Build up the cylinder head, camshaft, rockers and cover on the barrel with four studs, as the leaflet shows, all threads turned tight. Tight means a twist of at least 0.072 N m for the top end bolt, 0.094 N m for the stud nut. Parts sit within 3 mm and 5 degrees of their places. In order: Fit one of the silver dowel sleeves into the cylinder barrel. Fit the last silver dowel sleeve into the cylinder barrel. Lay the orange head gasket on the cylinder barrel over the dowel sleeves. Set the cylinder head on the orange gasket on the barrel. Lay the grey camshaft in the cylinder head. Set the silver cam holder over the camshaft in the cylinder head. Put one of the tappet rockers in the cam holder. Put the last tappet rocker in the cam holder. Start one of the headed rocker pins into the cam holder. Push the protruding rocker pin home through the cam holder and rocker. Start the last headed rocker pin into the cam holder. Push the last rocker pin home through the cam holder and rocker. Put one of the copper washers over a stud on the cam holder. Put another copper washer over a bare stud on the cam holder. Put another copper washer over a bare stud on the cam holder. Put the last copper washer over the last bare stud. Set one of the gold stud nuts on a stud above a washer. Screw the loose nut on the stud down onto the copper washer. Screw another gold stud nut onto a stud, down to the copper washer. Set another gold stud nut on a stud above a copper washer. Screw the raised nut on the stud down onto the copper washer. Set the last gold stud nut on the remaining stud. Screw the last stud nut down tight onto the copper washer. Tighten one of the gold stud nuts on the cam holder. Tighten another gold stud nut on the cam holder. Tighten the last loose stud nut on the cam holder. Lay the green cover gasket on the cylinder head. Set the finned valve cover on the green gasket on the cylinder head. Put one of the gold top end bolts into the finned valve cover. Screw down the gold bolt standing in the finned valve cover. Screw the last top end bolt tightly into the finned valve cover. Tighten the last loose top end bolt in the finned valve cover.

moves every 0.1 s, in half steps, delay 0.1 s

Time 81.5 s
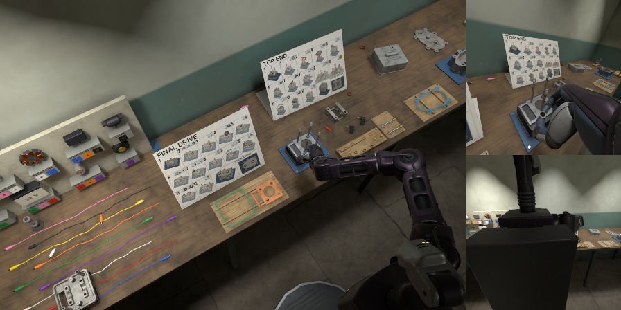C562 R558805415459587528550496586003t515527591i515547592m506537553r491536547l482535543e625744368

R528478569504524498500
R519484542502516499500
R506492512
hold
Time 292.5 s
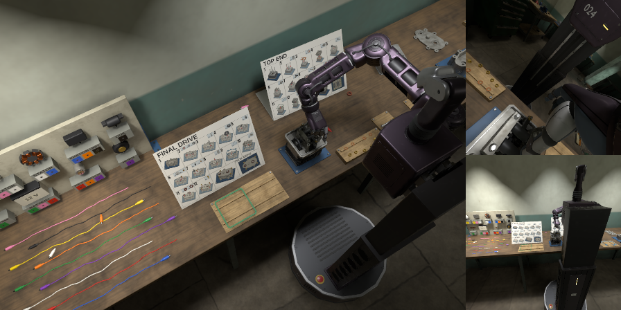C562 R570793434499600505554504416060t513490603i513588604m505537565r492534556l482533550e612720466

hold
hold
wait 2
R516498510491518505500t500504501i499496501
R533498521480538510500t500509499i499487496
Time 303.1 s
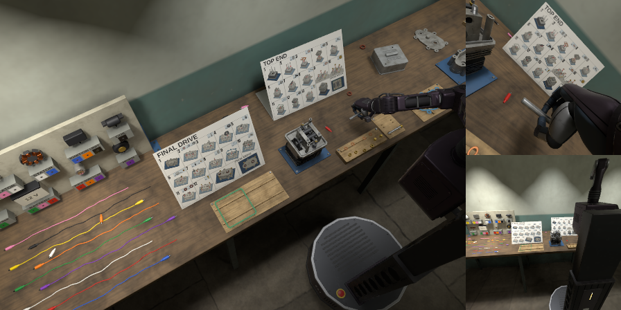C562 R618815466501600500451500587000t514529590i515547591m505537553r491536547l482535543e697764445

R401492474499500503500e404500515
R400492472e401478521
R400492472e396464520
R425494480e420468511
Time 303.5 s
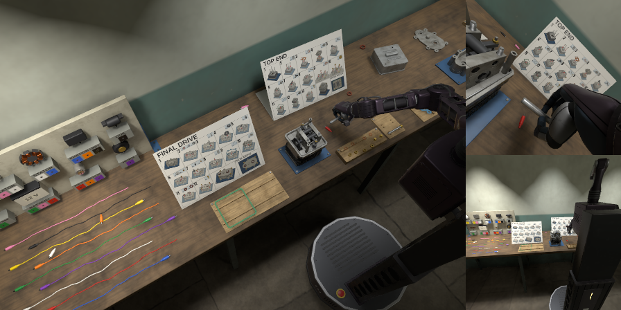C562 R596814460500600500451500587000t514529590i515547592m505537553r491536547l482535543e676764448

R465496489e462482504
hold
hold
hold
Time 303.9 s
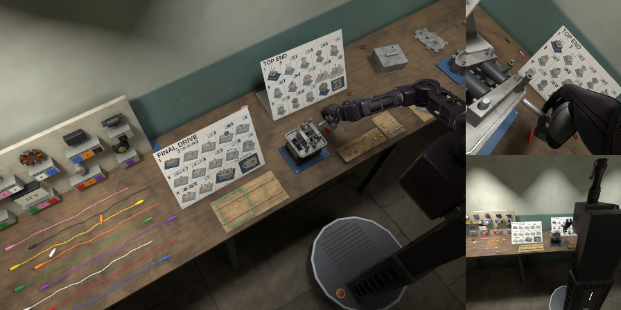C562 R586813458500600500451500587000t514529590i515547592m505537553r491536547l482535543e665759450

hold
R492498493502508499500e483492502
R485498488503516496500e463480503
R478498484e461478502
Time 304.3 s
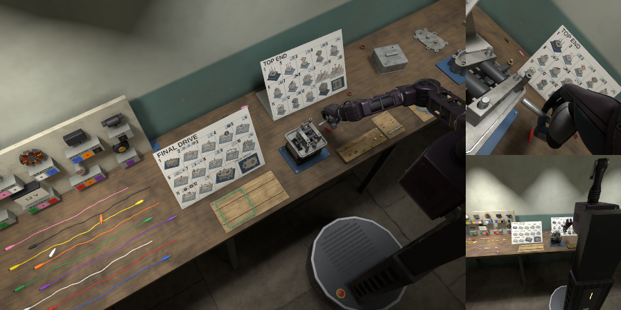C562 R586813457500600500453500588000t514529590i515547592m505537553r491536547l482535543e664759450

R479498486e470486499
R488498490e484494499
hold
hold
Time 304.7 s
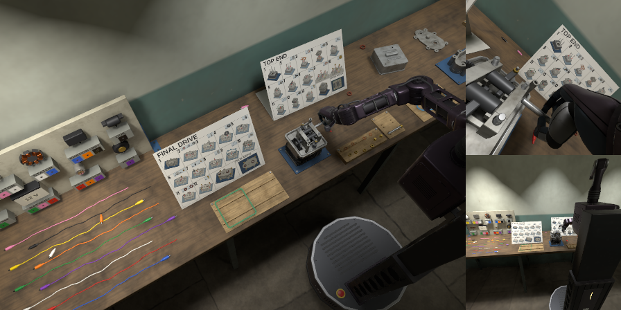C562 R582813455502600501457500590000t514529590i515547592m505537553r491536547l482535543e657756450

R499498498
hold
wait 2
R498498496
R497498495501502502500e495490503
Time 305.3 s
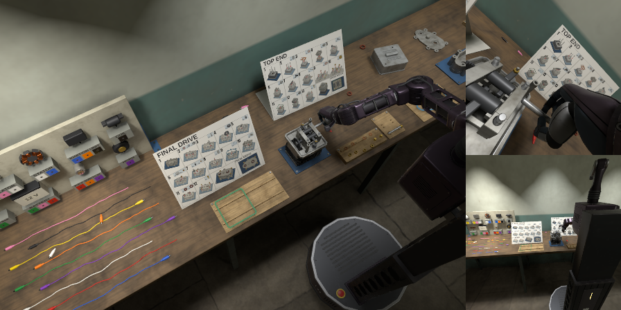C562 R582813455502600501457500590000t514529590i515547592m505537553r491536547l482535543e657756450

R496498493e488484504
R494498492e487486502
R489498492e485488501
R489500492e484490499
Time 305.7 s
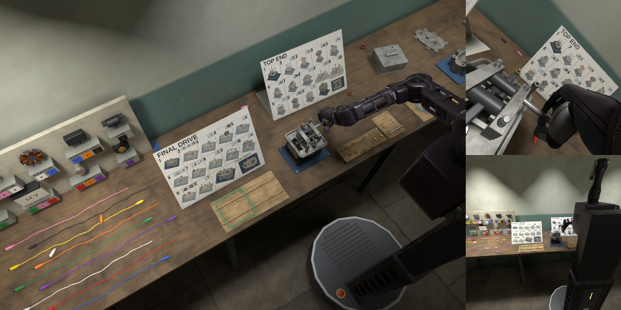C562 R581813454501600501458499591000t514529590i515547592m505537553r491536547l482535543e656753450

R489498492e485484501
R489498492e484486499
R489498492e484488499
R489498492e484488499
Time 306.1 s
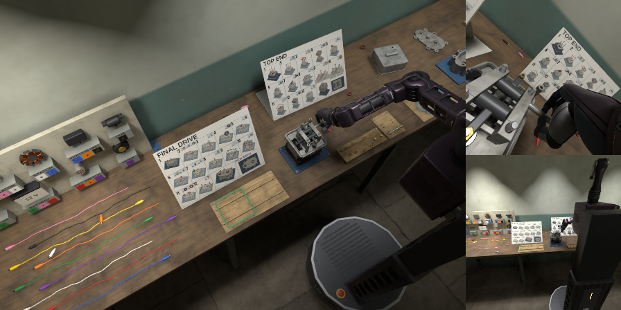C562 R579813453501600501458499591000t514530590i515547592m505537553r491536547l482535543e652750450

R489498492e484486499
R490498494e486490498
Re490494498
R498500496
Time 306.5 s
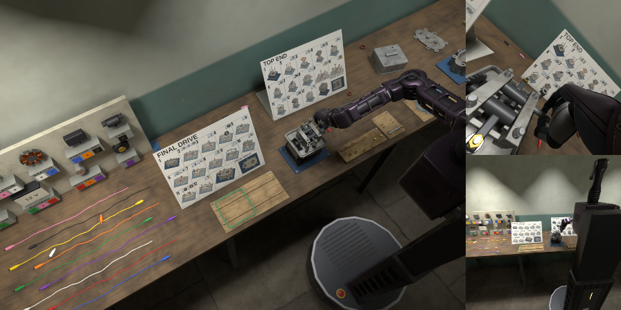C562 R577813452501600501458499591000t514529590i515547591m505537553r491536547l482535543e649748450

hold
hold
hold
hold
R501498497
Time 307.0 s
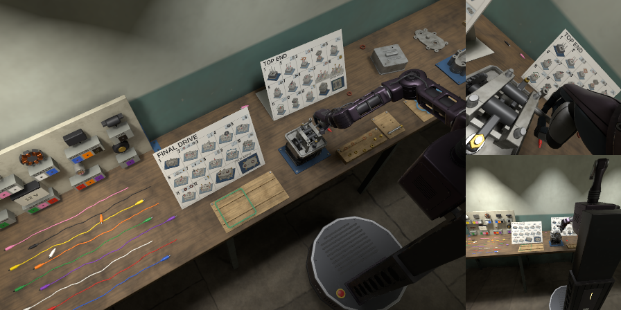C562 R577813452501600501458499591000t514530590i515547592m505537553r491536547l482535543e649748450

hold
R500498496t502506498
hold
hold
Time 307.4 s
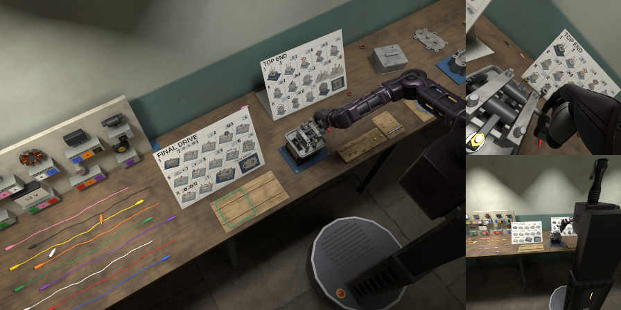C562 R577813452501600501458499591000t514529590i515547592m505537553r491536547l482535543e649748450

hold
Rt501503499i501497498
Rt499500500i500499500
Rt500498500i500502500
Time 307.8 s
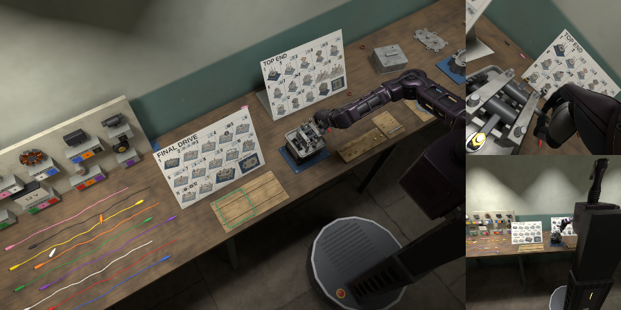C562 R577813452501600501458499591001t515529590i516547592m505537553r491536547l482535543e649748450

Rt500496500i499504500
Rt500494499i499507499m500499502r500500501l500500501
Rt500495500i499507500m500500505r500498505l500498504
Rt500499500i500504500m500499506r500499504l500499503
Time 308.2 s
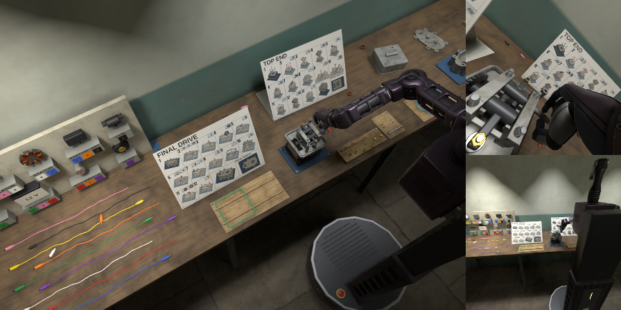C562 R577813452501600501458499591008t514524590i515552591m505537554r491536547l481535543e649748450

Ri500501500m500499506r500498504l501498505
Rt500501500m500500505r500500504
Rr500500504e496490502
R508500503497496504500
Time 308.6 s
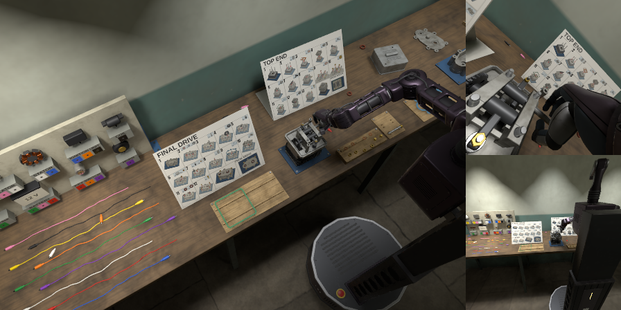C562 R577813452501600501458499591009t514524590i515555591m505536561r491534553l482533549e649748450

R521500510491488513500l500500501
R532500515485486523500
R536500518483492529500
R535498516484496531500
